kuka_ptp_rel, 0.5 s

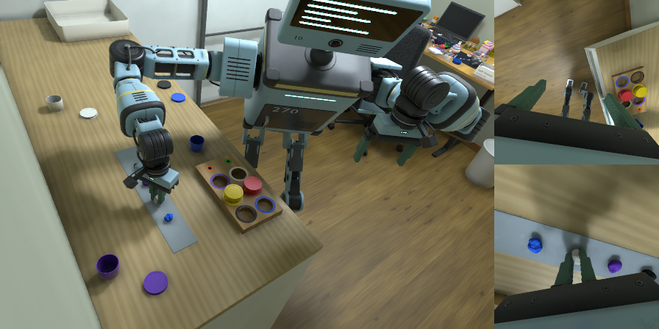R joints -29 103 52 108 92 -78 56, 452 -452 19, 0 -1 -100, -45 -89 0, 14. L joints 138 25 -70 91 -74 115 -107, 486 112 282, 0 0 -100, 0 -100 0, 110. Torso joints 325. Base. Camera 1061 -338 791, -70 14 -70, 4 99 16

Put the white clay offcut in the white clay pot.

R: PTP_REL {A1 8.49, A2 -6.33, A3 2.26, A4 1.75, A5 1.40, A6 -11.04, A7 -3.18}
R: GRIP(9.6)
L: PTP_REL {A1 0.02, A2 -0.02, A3 0.01, A4 0.04, A5 0.03, A6 0.00, A7 0.07}
